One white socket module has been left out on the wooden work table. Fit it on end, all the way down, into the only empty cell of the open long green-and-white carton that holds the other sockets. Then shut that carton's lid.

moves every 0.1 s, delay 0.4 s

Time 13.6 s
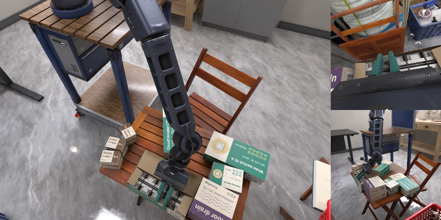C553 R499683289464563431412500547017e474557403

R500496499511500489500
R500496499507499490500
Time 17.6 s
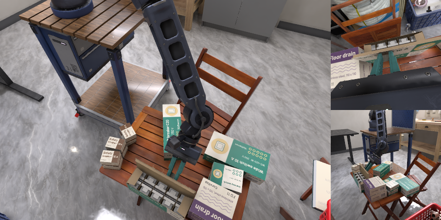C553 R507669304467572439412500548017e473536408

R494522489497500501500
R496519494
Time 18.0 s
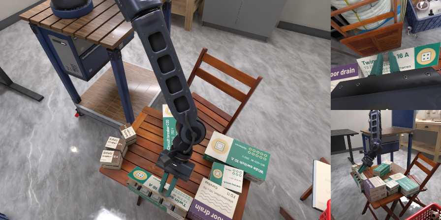C553 R501672292467572439412500548017e468543401

R496496493496500502500
R495486490494500503500
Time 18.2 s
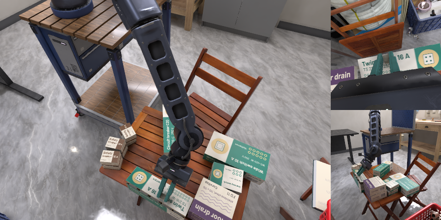C553 R500677290466571438412500547017e469548401

R494482488494500503500
R494484488494500503500
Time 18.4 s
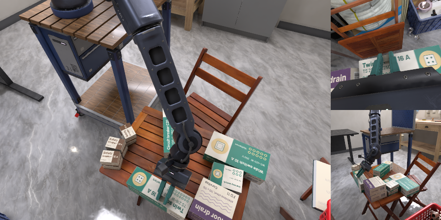C553 R499679289466570437412500548017e469551400

R494489489495500503500
R497501495
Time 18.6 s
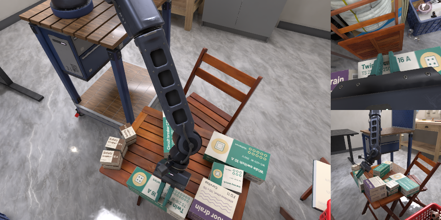C553 R499679288465568435412500548017e470552401

R500511500
R503516506
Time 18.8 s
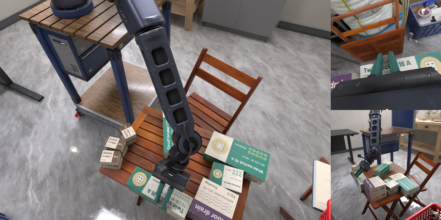C553 R498676286464565433412500548017e471551402

R506517511
R507513512
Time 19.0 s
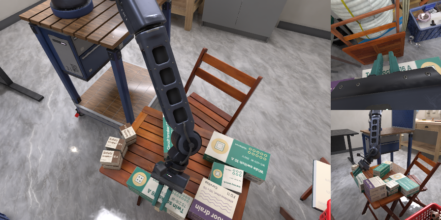C553 R497674284463562431412500548017e472552402

R506509511
R504505507
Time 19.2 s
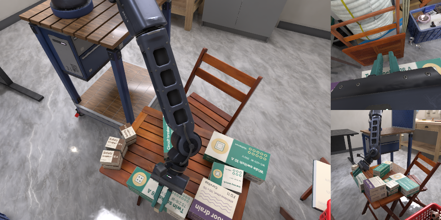C553 R496675283462561430412500548017e472554403

R502503505
R501502503
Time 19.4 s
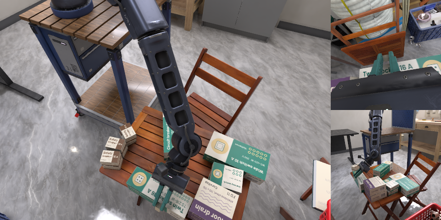C553 R497679285462561430412500548017e473556403

R501502502
R501502501
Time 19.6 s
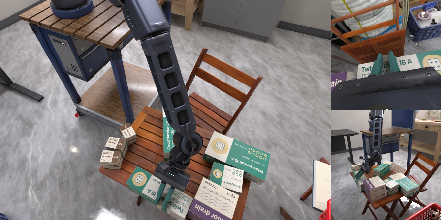C553 R499681287462560430412500548017e475557404

hold
hold
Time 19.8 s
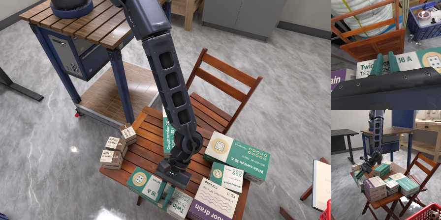C553 R499681288462561430412500548017e475557405

R501501500500500500500
R501501500500500500514
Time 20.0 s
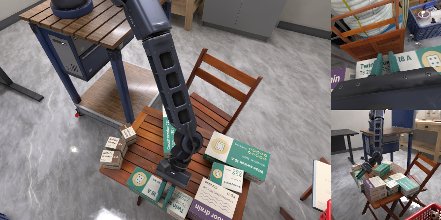C553 R499682288462561430412500548017e476557405

hold
R500501501
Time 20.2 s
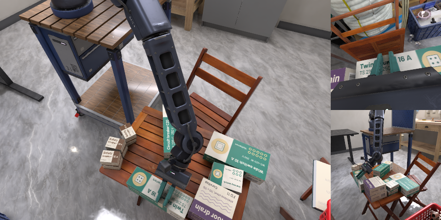C553 R499682288462560430412500548017e476557405

hold
R500498501500500500506
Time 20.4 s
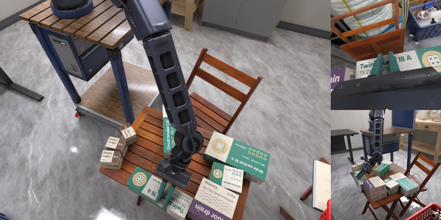C553 R499682288462560430412500548017e476557405

R501492501
R502482503500500500522
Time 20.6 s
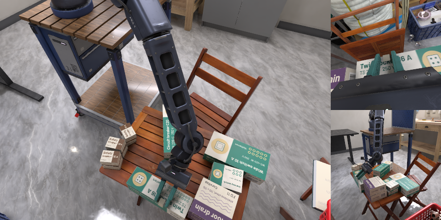C553 R499682288462560430412500548031e476558405

R504472507
R506464510500500500533
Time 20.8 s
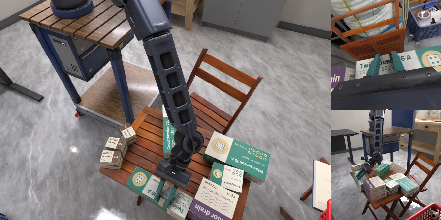C553 R499682289462560430412500548037e476557405

R507459513
R506460513500500500530
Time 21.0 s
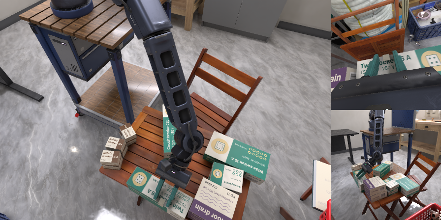C553 R499680289462560430412500548047e476556405

R506465512
R504477508
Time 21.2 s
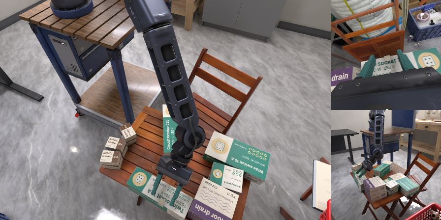C553 R500675291462560430412500547069e476552406

R503488504
R500497501
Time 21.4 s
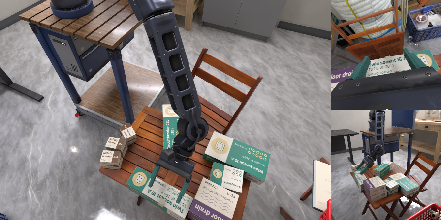C553 R501669292462560430412500547091e477544409

hold
hold
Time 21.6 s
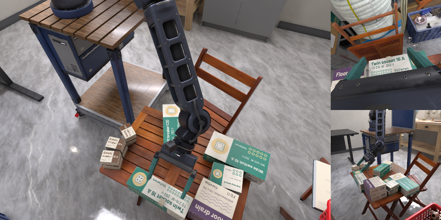C553 R503660295462560429412500547110e477538411

hold
hold
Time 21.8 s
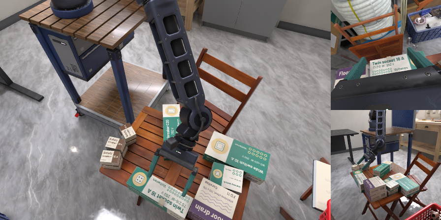C553 R503659296462560430412500547110e477535412

hold
hold
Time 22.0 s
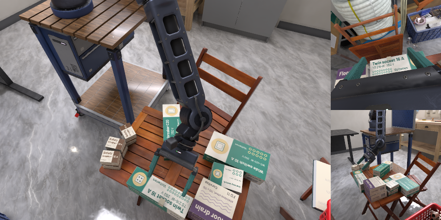C553 R503658296462560430412500547110e477535412

hold
hold
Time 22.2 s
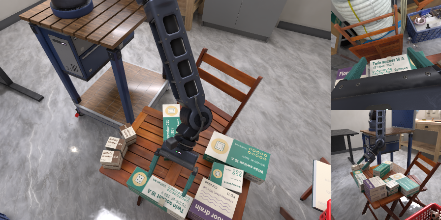C553 R503658296462560430412500547110e477535412

hold
hold
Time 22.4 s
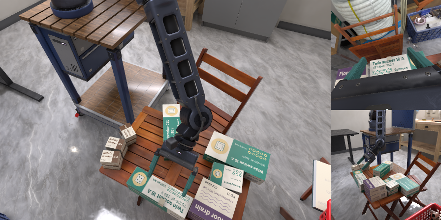C553 R503658296462560430412500547110e477535412

hold
hold
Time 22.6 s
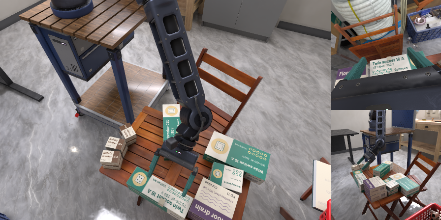C553 R503658296462560430412500547110e477535412

done
